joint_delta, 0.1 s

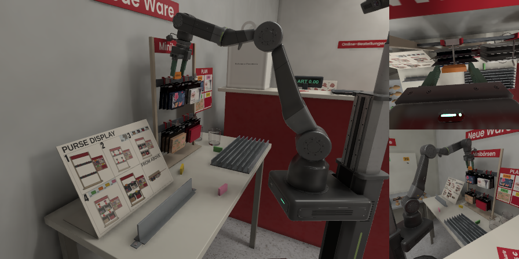R joints 22 34 37 -2 95 7, 598 -302 474, 22 -13 -97, -50 -87 0, 69. Torso joints 523. Base. Camera 534 813 524, -2 -96 -29, -100 2 1

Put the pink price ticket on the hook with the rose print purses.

R500499491501510498500 B500500500
